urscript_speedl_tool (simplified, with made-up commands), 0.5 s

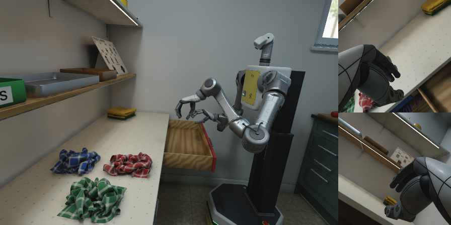R 229 417 1385, -86 51 -3, -51 -86 -3, 39, tips 14 23 134, 24 78 135, 6 78 136, -12 79 131. L 107 300 1045, -13 99 3, 97 14 -21, 26, tips 15 -30 134, 25 -72 136, 7 -72 135, -11 -72 132. Base. Camera 1313, 2 26 97, 100 -7 0

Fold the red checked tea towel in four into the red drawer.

right: speedl(in_tool([-0.006, 0.100, 0.068, 0.57, 0.04, -0.04]), a=5)
right: rq_move(158)
right: set_thumb([0.000, 0.000, 0.000])
right: set_index([0.000, 0.000, 0.000])
right: set_middle([0.000, 0.000, 0.000])
right: set_ring([0.000, 0.000, 0.000])
left: speedl(in_tool([0.000, 0.000, 0.000, 0.00, 0.00, 0.00]), a=5)
left: rq_move(191)
left: set_thumb([0.000, 0.000, 0.000])
left: set_index([0.000, 0.000, 0.000])
left: set_middle([0.000, 0.000, 0.000])
left: set_ring([0.000, 0.000, 0.000])
set_base([0.000, 0.000, 0.000])
